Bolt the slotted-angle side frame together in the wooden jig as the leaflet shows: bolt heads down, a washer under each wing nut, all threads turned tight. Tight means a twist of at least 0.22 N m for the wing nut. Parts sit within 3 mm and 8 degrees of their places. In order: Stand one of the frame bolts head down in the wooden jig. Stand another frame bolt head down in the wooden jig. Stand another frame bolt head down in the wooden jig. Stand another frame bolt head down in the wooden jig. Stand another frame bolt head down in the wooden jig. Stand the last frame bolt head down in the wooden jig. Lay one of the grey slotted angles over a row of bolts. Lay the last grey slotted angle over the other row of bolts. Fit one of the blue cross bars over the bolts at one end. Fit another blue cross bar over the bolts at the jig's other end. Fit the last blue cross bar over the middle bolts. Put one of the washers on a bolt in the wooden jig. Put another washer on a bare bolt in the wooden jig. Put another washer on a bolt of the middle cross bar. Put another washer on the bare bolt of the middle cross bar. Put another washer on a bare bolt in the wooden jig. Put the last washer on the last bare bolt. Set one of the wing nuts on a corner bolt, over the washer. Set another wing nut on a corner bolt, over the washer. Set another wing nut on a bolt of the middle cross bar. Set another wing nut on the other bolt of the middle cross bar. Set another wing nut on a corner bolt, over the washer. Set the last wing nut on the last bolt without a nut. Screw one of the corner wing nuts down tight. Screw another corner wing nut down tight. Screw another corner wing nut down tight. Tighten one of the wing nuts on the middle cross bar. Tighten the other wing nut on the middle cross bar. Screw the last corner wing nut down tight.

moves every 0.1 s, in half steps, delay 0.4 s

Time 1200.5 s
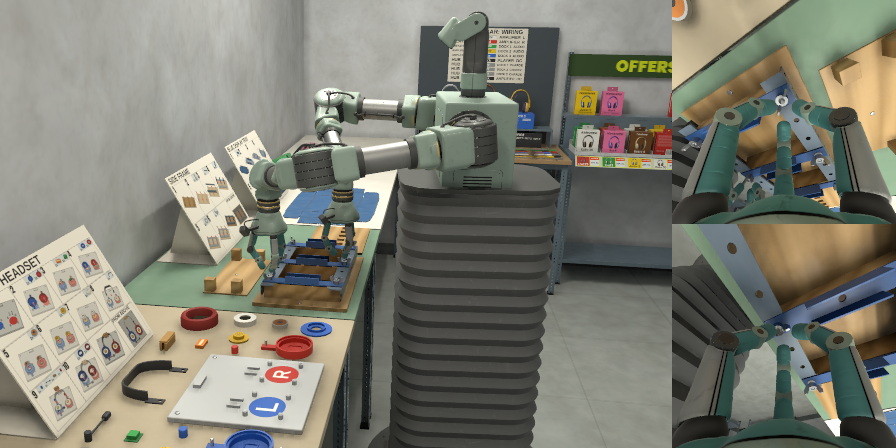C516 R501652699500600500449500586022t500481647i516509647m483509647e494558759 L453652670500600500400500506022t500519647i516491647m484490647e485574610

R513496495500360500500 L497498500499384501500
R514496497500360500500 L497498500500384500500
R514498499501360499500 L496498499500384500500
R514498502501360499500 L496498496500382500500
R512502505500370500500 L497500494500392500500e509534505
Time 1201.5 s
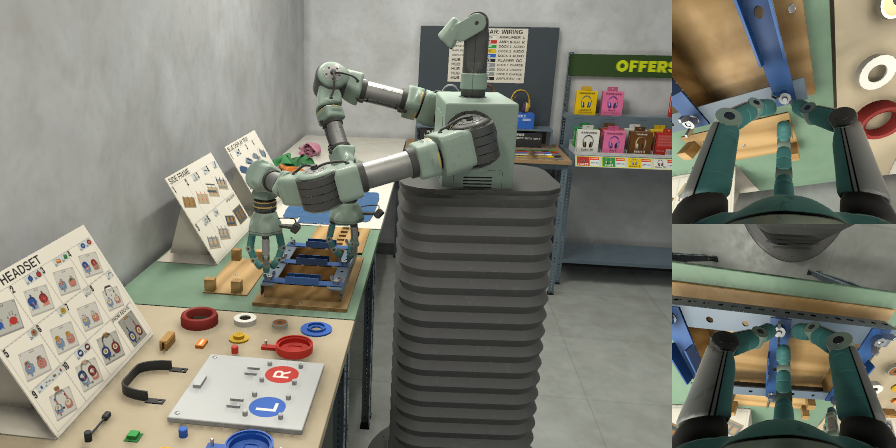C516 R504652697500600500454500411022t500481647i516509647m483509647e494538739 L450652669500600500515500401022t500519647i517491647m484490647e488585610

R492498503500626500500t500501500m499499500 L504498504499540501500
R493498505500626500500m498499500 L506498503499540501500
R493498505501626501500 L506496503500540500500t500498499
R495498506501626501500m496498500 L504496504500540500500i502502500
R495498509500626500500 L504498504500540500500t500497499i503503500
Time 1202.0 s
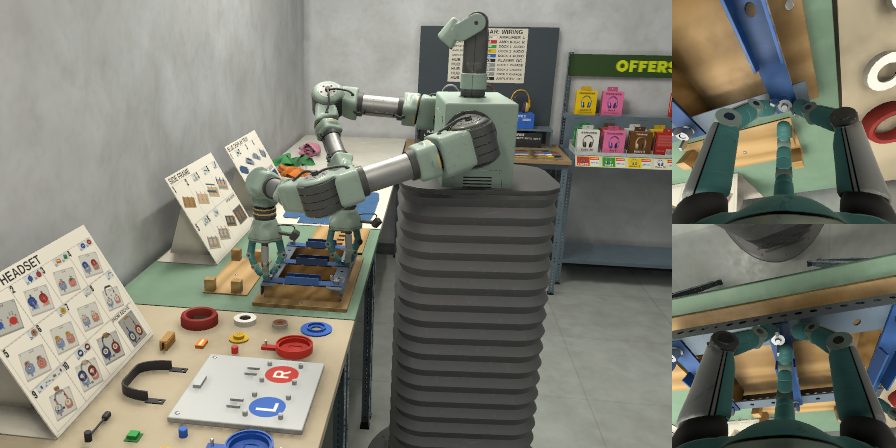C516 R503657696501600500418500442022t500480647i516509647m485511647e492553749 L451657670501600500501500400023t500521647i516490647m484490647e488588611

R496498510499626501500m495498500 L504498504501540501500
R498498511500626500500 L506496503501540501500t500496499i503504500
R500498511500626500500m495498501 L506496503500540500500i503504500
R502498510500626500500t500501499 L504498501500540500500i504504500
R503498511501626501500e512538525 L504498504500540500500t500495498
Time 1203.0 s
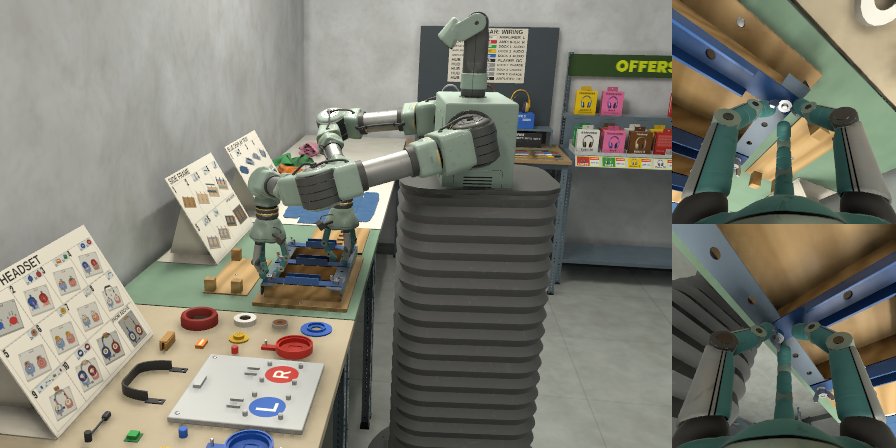C516 R501657700500600500477500597024t500478647i516509647m484510646e496573765 L452657671500600500443500418023t500521647i516489646m484490647e487584611

R504498504501578501500t500507498m495496502 L508498500500578500500
R504498504501572501500 L508498500500572500500t500493497
R504500504501566501500t500508497m494494501 L507498501500566500500t500492497i506507500
R503500506500560500500t500509497m493494501 L507498501500560500500t500491497i507508500
R503500506500556500500t500510497 L507498501500554500500
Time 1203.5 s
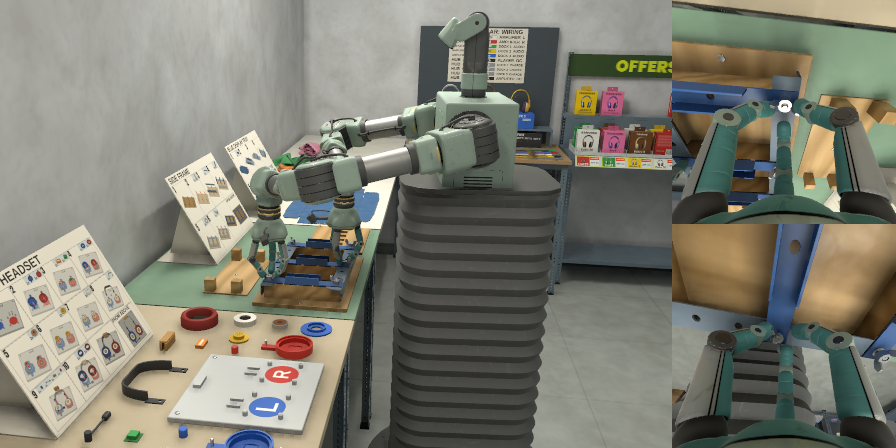C516 R502657701500600500551500586024t500478647i516509647m485512646e499582769 L453657671500600500408500461023t500521647i515489646m484490647e486581611

R503500506501550501500m492493501 L506498503500550500500t500490496i508509500
R503500506501546501500t500511496m492492501 L506498503500546500500i509509501
R503500506501542501500m491492501 L506498503501542499500t500489496i510510501
R503500506500530500500m491491501 L506498503500530497500t500489496
Rt500512496 Lt500488496i511511501
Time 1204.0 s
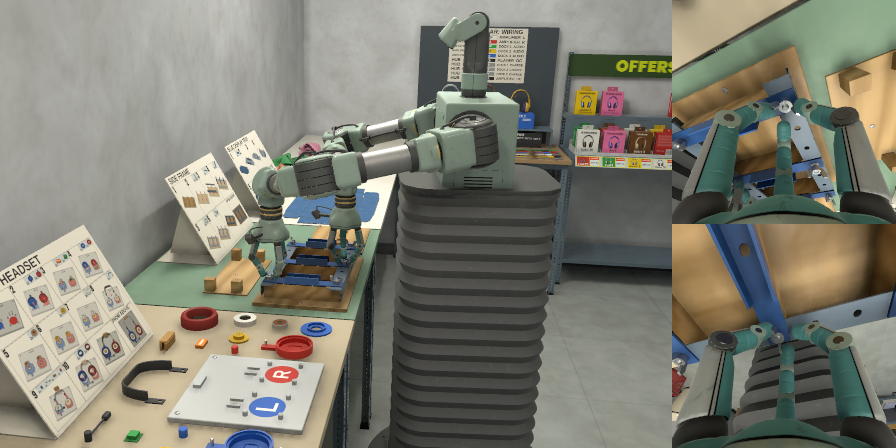C516 R503657700501600500584500554024t500478648i516509647m486513647e501587770 L454657670499600500400500507023t500522648i513488646m484490647e486578611

R502500507t500512495m490490501 Lt500488495
Rt500513495 Lt500487495i512512501
Rt500513494m489489500 L506498505500502500500t500487494
Lt500486494i513513500
Rt500513494m488488500
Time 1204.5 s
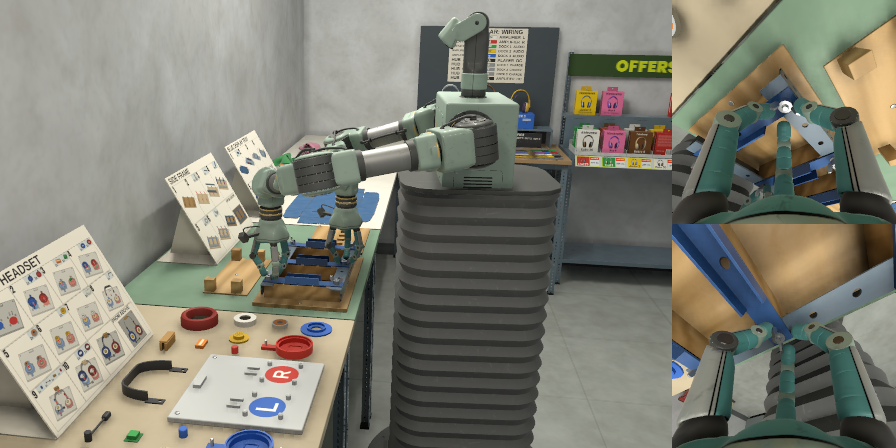C516 R503657700500600500594500534024t500479648i516509647m487514647e502591770 L454657670500600500404500529023t500522648i513487646m484490647e486576611

R502498507501494501500t500513494m488487501 L504498504500496500500t500486494i514514500
R499496507501454501500t500513494 L502496507500454500500
R496492507501416501500t500514494m488486501 L500492508500416500500t500485494i514515500
R496474507500422500500m489485500 L499478507500422500500t500486494i514515500
R499454507500450500500t500513494 L500462506500456500500t500487494
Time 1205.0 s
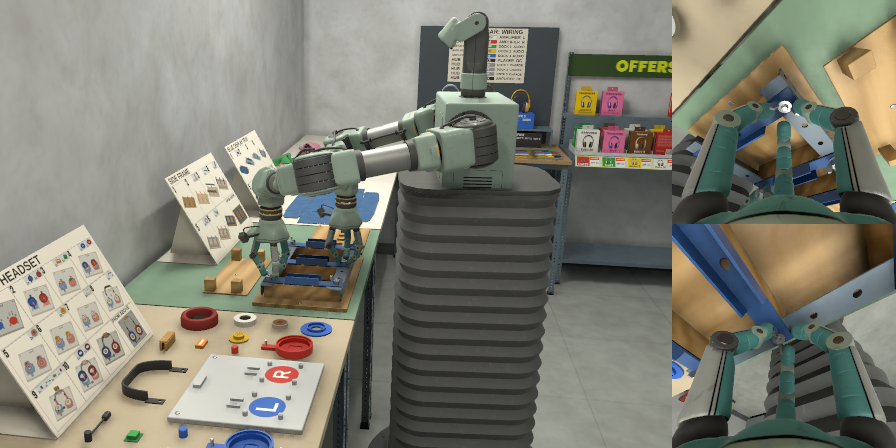C516 R503657700500600500594500534024t500479647i516509647m486514646e503591770 L454657670500600500404500528023t500521647i514487646m484490647e486576611

R505444515500460500500m495489498 L503448511500474500500i508511499
R510448528500450500500m497489497 L506442520500472500500i505512498
R512470543500424500500t500496502m504500499 L508462529499458501500t500504502i498504498
R511488556500406500500t500490505m508508500 L510482542500444500500t500510505i490492500
R511496565500390500500t500489505m508509501 L508494556500426500500t500511505i489489500
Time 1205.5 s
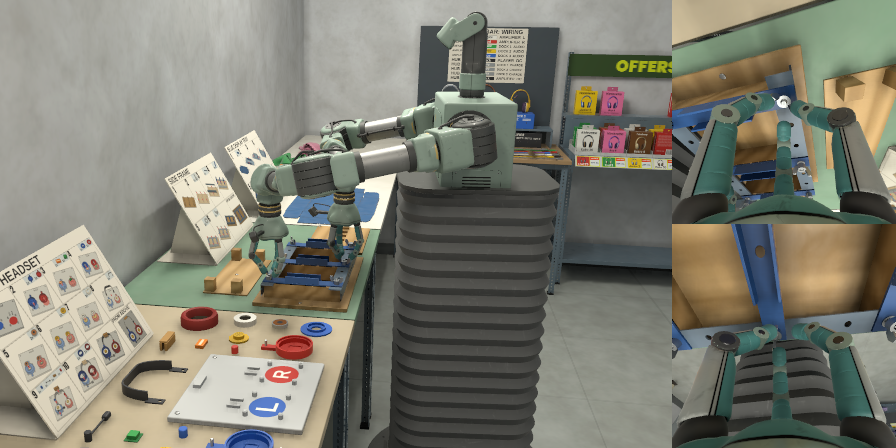C516 R502653702500600500570500571022t500487644i516509647m475504648e500583770 L453654671501600500401501485023t500514645i525493648m484490647e486578611

R511498570500382500500m506507500 L511498565500414500500i492491500
R513498572500376500500m504505500 L513498572500406500500
R514498573500376500500 L516502572500402500500
R516502572501374499500m501502500 L514504570500402500500
R514506570501376499500 L516508569500404500500
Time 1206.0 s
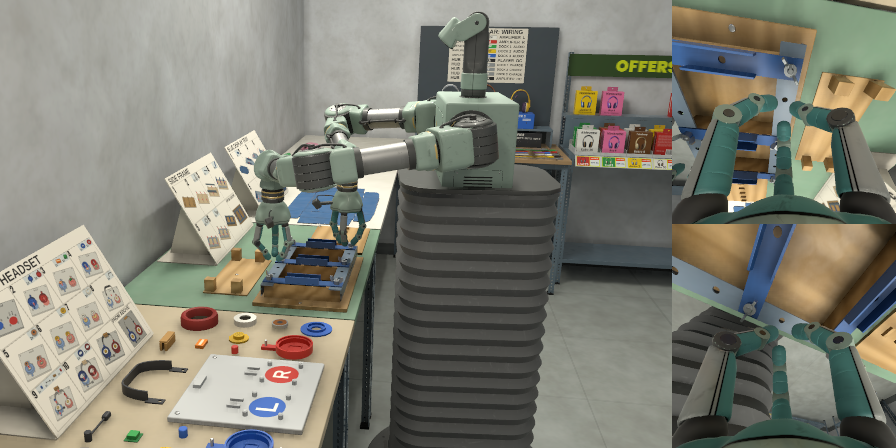C516 R504648713499600500512500599022t500483646i516509647m481505647e502571779 L455648680500600500416500447022t500517646i519493647m484490647e485576616

R513510566501382499500 L514510562500412500500
R512512560500394500500e537482545 L511510553500424500500
R510510548500416500500e533494538 L507508539500442503500
R508508532500438500500e525506529 L507504528500460503500
R506504517500464500500e515506516 L506504514501478501500
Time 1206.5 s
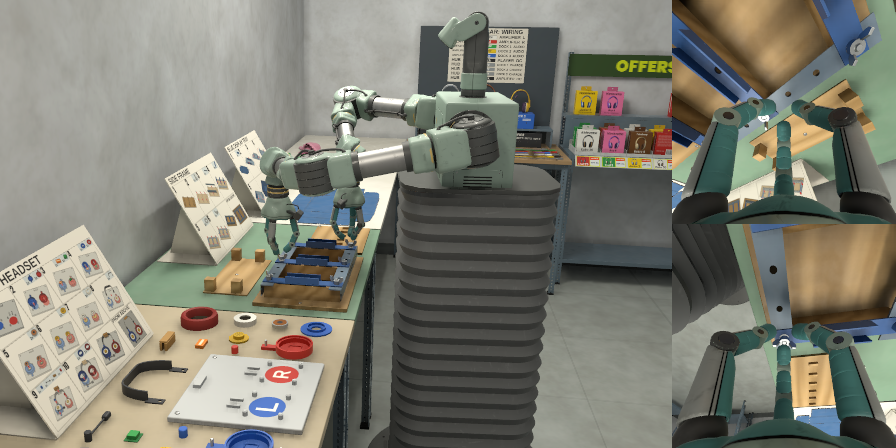C516 R507649729500600500425500566022t500481646i516509647m483509647e509559791 L457649696501600500474500403022t500519647i517490647m484490647e485581630

Re507508507
hold
L501498496500500500500
hold
hold
